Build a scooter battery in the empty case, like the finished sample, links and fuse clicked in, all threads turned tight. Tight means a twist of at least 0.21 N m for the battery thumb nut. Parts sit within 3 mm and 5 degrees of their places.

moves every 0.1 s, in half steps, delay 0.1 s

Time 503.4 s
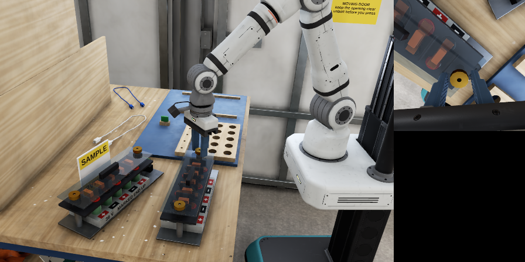C529 R505646479499600499441500581034e576532504

R500500500500392500500
R500500500500390500500
R500500500500390500500
R500500500500390500500
R500500500500388500500
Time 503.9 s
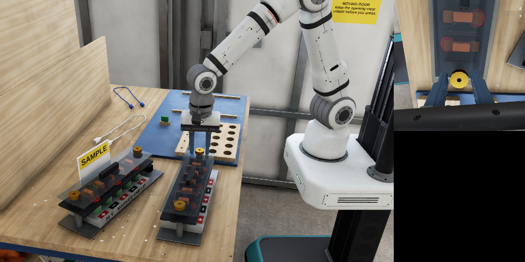C529 R505646479499600499400499495034e576532504

R500500500500388500500
R500498500500390500500
R500498500500390500500
R500500500500390500500
R500500500500390500500
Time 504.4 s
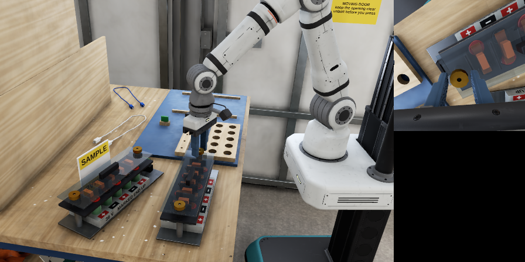C529 R505646479499600499453499412034e576532504

R500500500500388500500
R501500501500388500500
R501500501500390500500
R500498500500390500500
R500498500500390500500
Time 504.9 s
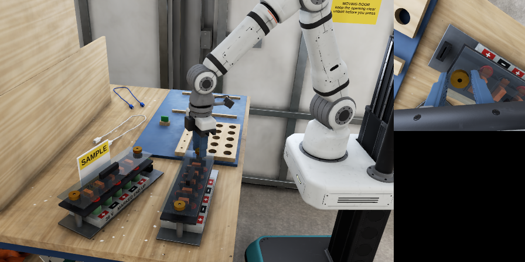C529 R505646479499600499551500414034e576532504

R500500500500390500500
R500500500500390500500
R500500500500388500500
R501500499500388500500
R501500499500390500500
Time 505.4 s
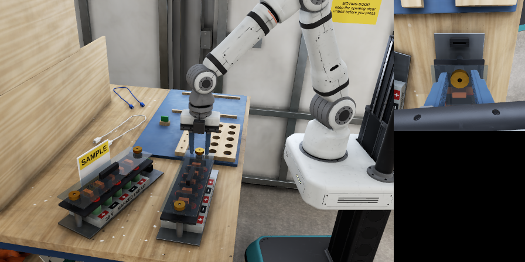C529 R505646479500600500600500500034e576532504

R500500500500390500500
R500500500500390500500
R500500500500390500500
R500500500499388501500
R500498500499388501500
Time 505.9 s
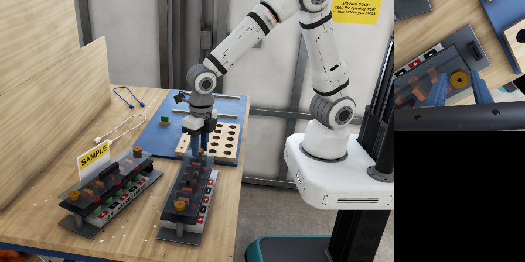C529 R505646479499600500552500585034e576532503

R501498501500398500500
R500500500500436500500
R500500500500476500500
hold
R500500500500500500465
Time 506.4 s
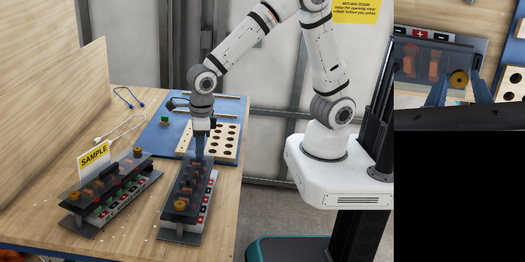C529 R505646479499600500495500600034e576532504

hold
hold
hold
hold
hold
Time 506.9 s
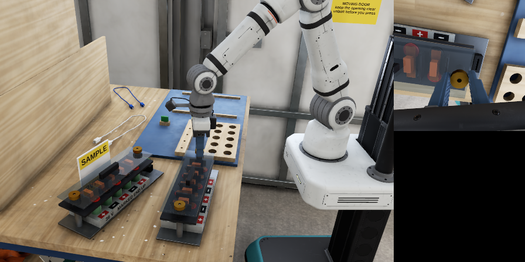C529 R505646479499600500495500600027e576532504

R500498500500508500500
R500498500500546500500
R500500500500586500500
R500498500500606500500
R500498500500610500500
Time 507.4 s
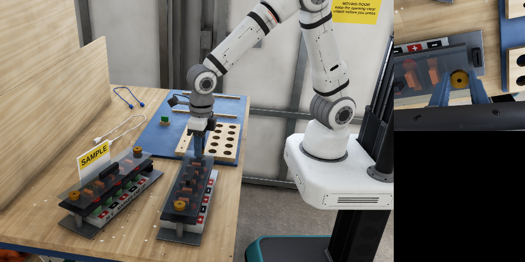C529 R505646479499600500537501593027e576532504

R500498500500612500500
R500500500500612500500
R500500500500610500500
R500500500500610500500
R500500500500612500500
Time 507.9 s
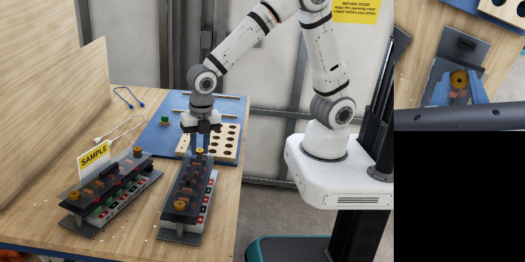C529 R505646479499600500599501517027e576532504

R500498500500612500500
R500498500500610500500
R500500500500610500500
R500500500500610500500
R500500500500612500500
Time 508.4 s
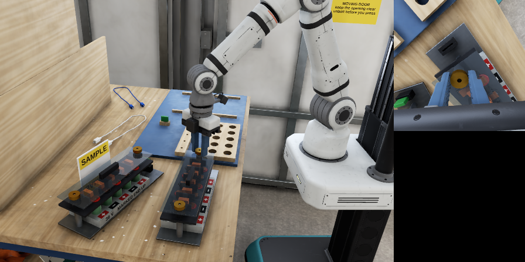C529 R505646479499600500565500424027e576532504

R500500500500612500500
R500498500500610500500
R500498500500610500500
R500500500500610500500
R500500500500612500500
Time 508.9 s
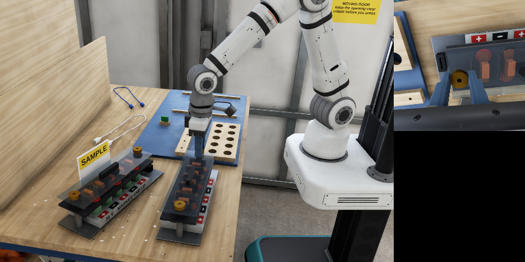C529 R505646479499600500468499405027e576532504

R500500500500612500500
R500500500500610500500
R500498500500610500500
R500498500500612500500
R500500500500612500500
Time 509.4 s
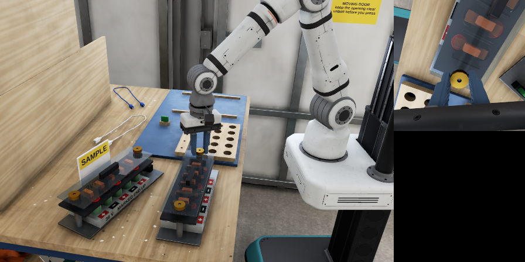C529 R505646479499600500402499478027e576532504

R500500500500610500500
R500500500500610500500
R500500500500610500500
R500498500500604500500
R500498500500566500500
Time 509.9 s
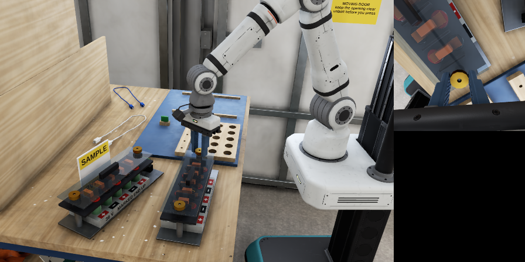C529 R505647479499600500430500572027e576532503

R500498500500524500500
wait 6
R501496501
hold
hold
R501496501500500500510
R501496501500500500508
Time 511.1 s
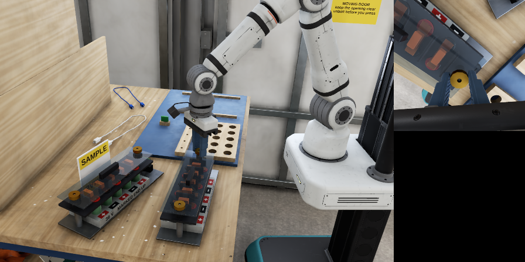C529 R505647479499600500446500584027e576532504

hold
R500500500
R500502500500476500500
R500500500500432500500
R500500500500400500500
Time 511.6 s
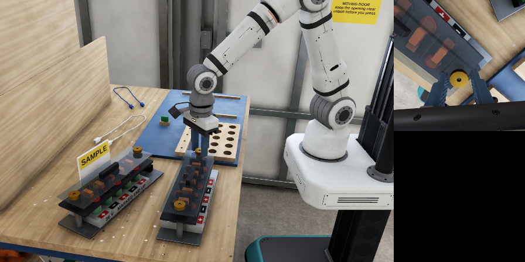C529 R505646479499600500435500576035e576532504

R500500500500390500500
R500500500500390500500
R500498500500390500500
R500500500500390500500
R500500500500390500500
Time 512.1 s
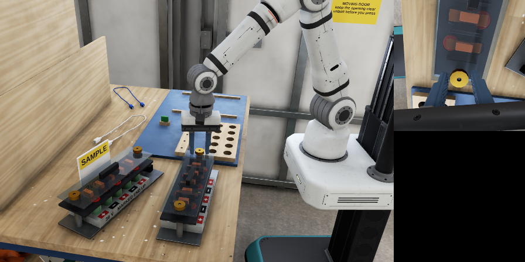C529 R505646479499600500401499485035e576532504

R501500499500388500500
R501498499500388500500
R500500500500390500500
R500500500501390499500
R500500500501390499500
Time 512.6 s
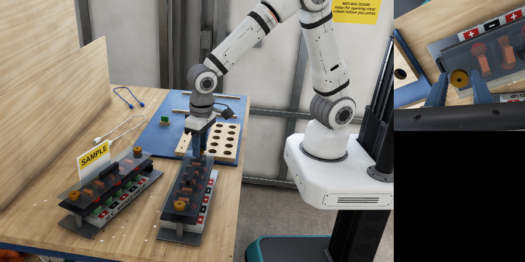C529 R505646479499600499462499408035e577532504

R500500500500390500500
R501500501500390500500
R501498501500388500500
R500498500500388500500
R500500500500390500500
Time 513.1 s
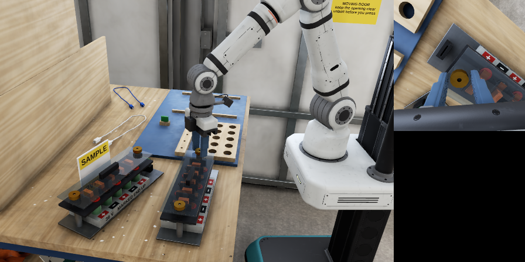C529 R505646479499600500560500420035e576532504

R500500500500390500500
R500500500500390500500
R500500500500390500500
R500500500500390500500
R500500500500388500500
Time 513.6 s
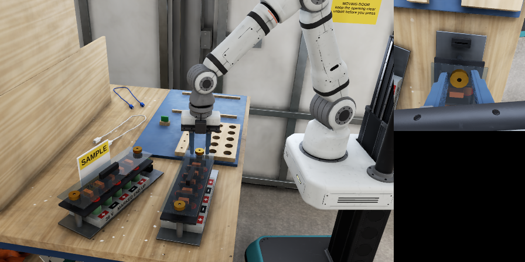C529 R505646479499600500600501509035e576532504

R500500500500388500500
R500500500500390500500
R500498500500390500500
R500498500500390500500
R500500500500390500500
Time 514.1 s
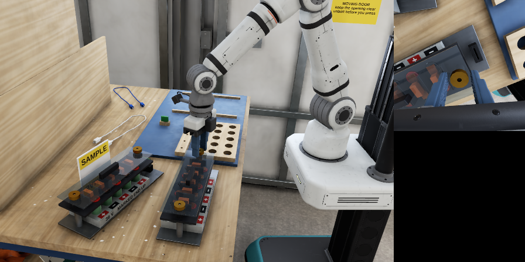C529 R505646479499600500543500590035e576532504

R500500500500414500500
R500500500500456500500
hold
hold
R500500500499502501465
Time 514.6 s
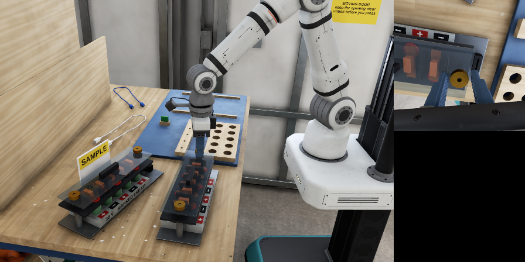C529 R505646479499600500495500600035e576532503

hold
R501498501500500500500
hold
R500500500
hold
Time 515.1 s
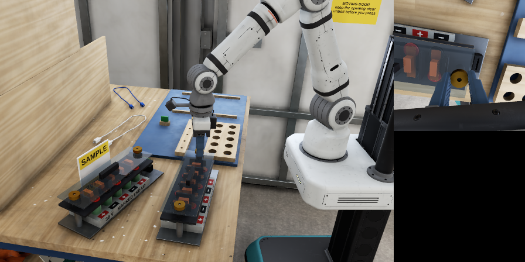C529 R505646479499600499495500600025e576532504

R500500500500524500500
R500500500500568500500
R500500500500600500500
R500500500500610500500
R500500500500610500500
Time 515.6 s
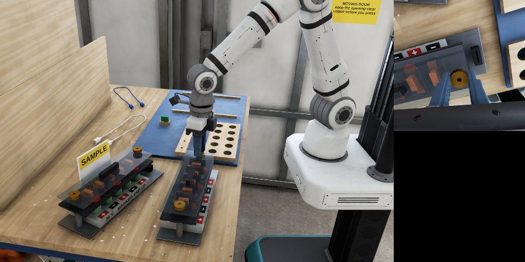C529 R505646479499600500546501589025e576532504

R500500500500610500500
R500500500500612500500
R500500500500612500500
R500500500500610500500
R500500500500610500500
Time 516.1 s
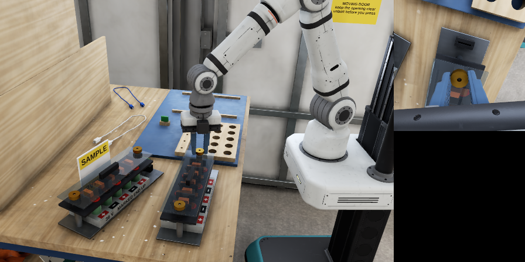C529 R505646479499600500600501506025e576532504

R500500500500612500500
R500500500500612500500
R500500500500610500500
R500500500500610500500
R500500500500610500500
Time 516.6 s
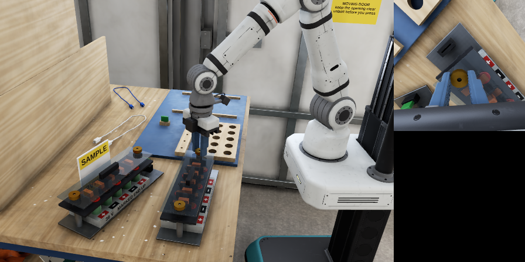C529 R505646479499600500557500418025e576532504

R500500500500610500500
R500500500500612500500
R500500500500612500500
R500500500500610500500
R500500500500610500500
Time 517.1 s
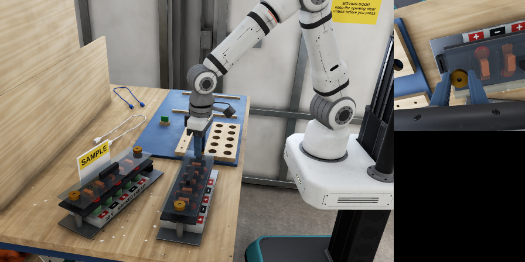C529 R505646479499600500459499409025e576532504

R500500500500612500500
R500500500500612500500
R500500500500610500500
R500500500500610500500
R500500500500610500500
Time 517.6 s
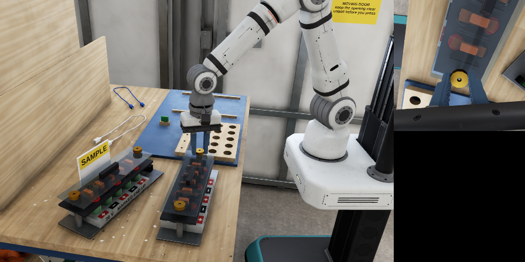C529 R505646479499600500401499488025e576532504

R500500500500612500500
R500500500500612500500
R500500500500610500500
R500500500500586500500
R500500500500542500500
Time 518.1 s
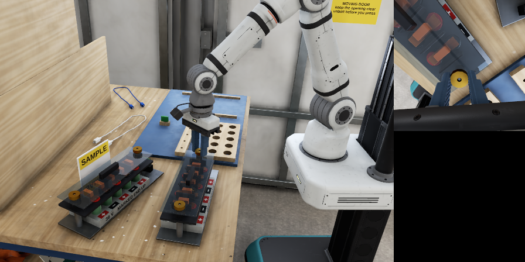C529 R505646479499600499437500578025e576532504

R500500500500512500500
hold
hold
R500500500500500500510
hold
hold
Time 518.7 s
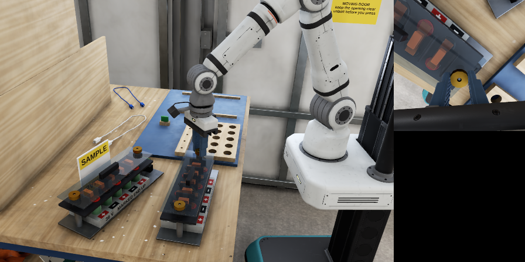C529 R505646479499600499446500584025e576532504

hold
R500500500500476500500
R500500500500434500500
R500498500500404500500
R500498500500396500500
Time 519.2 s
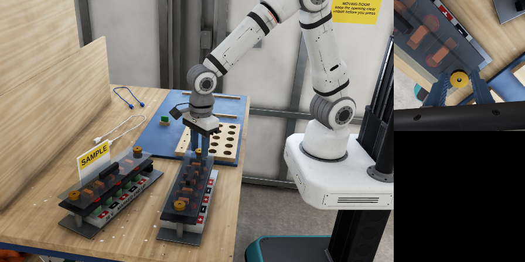C529 R505647479499600499429500570035e576532504

R500500500500394500500
R500500500500394500500
R501500501500394500500
R501500501500394500500
R500500500500394500500
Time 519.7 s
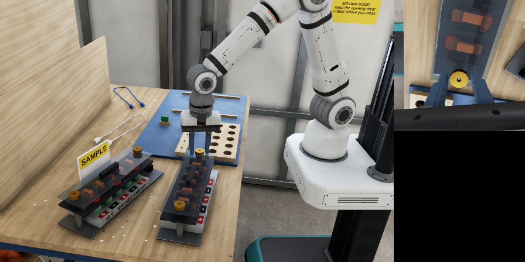C529 R505646479499600500402499480035e576532504

R500500500500396500500
R500500500500396500500
R500498500500394500500
R500498500500394500500
R500500500500394500500
